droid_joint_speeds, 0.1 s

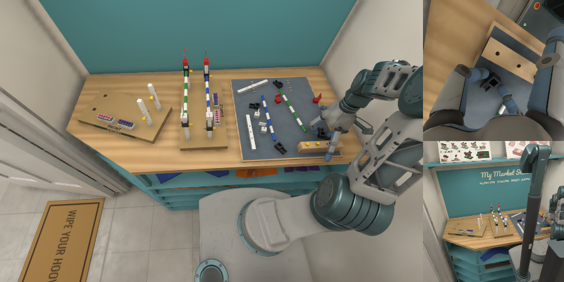R joints 82 -55 18 117 0 45 -101, 392 -316 30, 0 0 -100, 26 96 0, 34, tips 0 -27 158, 124 0 138, 0 26 157, -124 0 138. Torso joints 578. Base. Camera 7 159 674, 50 -3 -87, -5 -100 0

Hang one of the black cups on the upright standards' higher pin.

[0.00, 0.00, 0.00, 0.00, 0.00, 0.00, 0.00, 0.83, 0.000, 0.059, 0.000, 0.000, 0.000, 0.000, 0.000, -0.049, 0.000, 0.000, 0.000, 0.000, 0.000, 0.000, 0.000, 0.00]
